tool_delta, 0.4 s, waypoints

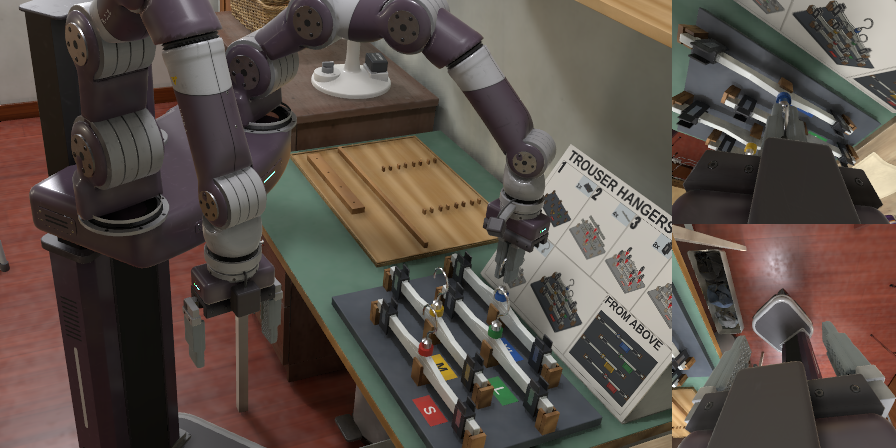R -94 720 839, 0 100 0, -86 0 -52, 94. L 333 796 1138, 0 100 0, 69 0 -72, 7. Base. Camera 931, 3 53 85, 100 -6 0

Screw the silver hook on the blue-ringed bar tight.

R500500500 L500500500500500603493 B500500500
